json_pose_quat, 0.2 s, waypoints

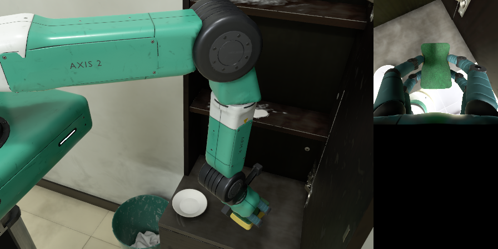R 452 363 684, 21 49 -85, 91 -41 0, 45, tips 18 -30 146, 18 31 147, -18 33 147, -18 -33 147. Camera 502 -217 1394, -29 74 -61, 93 37 0
{"arm": {"position": [0.452, 0.363, 0.684], "rotation": [0.152, -0.806, -0.523, -0.230], "gripper": 0.045, "thumb": [0.018, -0.030, 0.146], "index": [0.018, 0.031, 0.147], "middle": [-0.018, 0.033, 0.147], "ring": [-0.018, -0.033, 0.147]}}

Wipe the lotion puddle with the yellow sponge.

{"arm": {"position": [0.445, 0.395, 0.784], "rotation": [0.148, -0.817, -0.503, -0.242], "gripper": 0.041, "thumb": [0.018, -0.029, 0.146], "index": [0.018, 0.029, 0.147], "middle": [-0.018, 0.029, 0.146], "ring": [-0.018, -0.028, 0.146]}}
